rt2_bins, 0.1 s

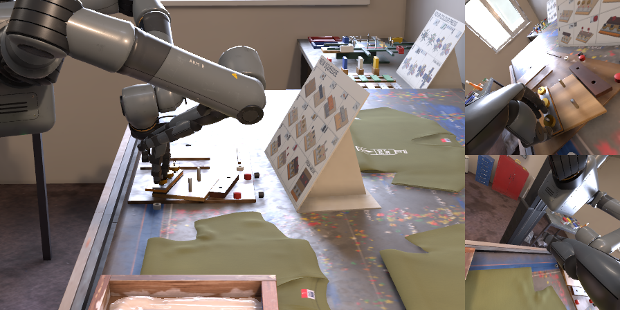R 321 -350 191, -2 4 -100, -51 86 5, 28, tips 58 103 74, 33 143 96, 6 153 101, -22 145 97. L 365 -7 60, -1 0 -100, -46 -89 0, 25, tips 16 -26 124, 25 -68 125, 6 -68 124, -13 -40 66. Base. Camera -85 -1615 657, 35 88 -32, 93 -37 0

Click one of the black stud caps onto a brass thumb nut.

0 128 128 128 128 128 128 179 128 128 128 128 128 128 128 128 128 128 128 128 128 129 133 128 128 128 189 128 128 128 128 128 128 128 128 128 128 128 128 128 128 128
